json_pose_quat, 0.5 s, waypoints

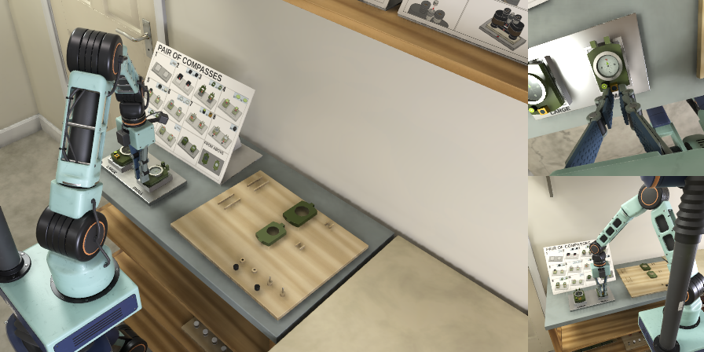R 359 273 67, -2 -1 -100, 2 -100 1, 12. Base. Camera -272 -859 1147, 53 54 -65, 72 -69 2
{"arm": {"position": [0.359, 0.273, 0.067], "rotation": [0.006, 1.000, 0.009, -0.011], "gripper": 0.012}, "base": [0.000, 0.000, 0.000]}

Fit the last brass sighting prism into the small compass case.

{"arm": {"position": [0.361, 0.270, 0.065], "rotation": [0.007, 1.000, 0.009, -0.011], "gripper": 0.008}}
